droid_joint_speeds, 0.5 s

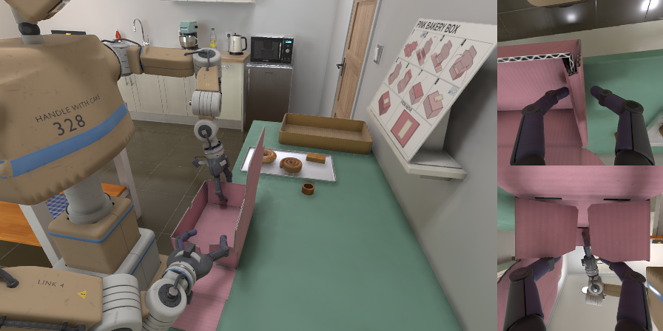R joints 68 40 -109 73 2 48 -31, 435 -113 81, 2 96 -29, -100 3 2, 60, tips 0 -39 146, 0 38 147. L joints 90 14 -109 96 -65 -17 77, 427 121 37, 26 -5 -96, 7 100 -3, 32, tips 0 24 144, 0 -24 145. Torso joints 561. Base. Camera 605 -557 573, -14 84 -52, 98 17 2

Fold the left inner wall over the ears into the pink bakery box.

[0.00, 0.00, 0.00, 0.00, 0.00, 0.00, 0.00, 0.52, 0.000, 0.000, 0.000, 0.000, 0.000, 0.000, 0.10, 0.73, 0.01, 0.20, 0.72, 0.63, -1.85, 0.43, 0.000, 0.006, 0.001, 0.000, -0.026, -0.001, -0.001, 0.000, 0.000, 0.000]
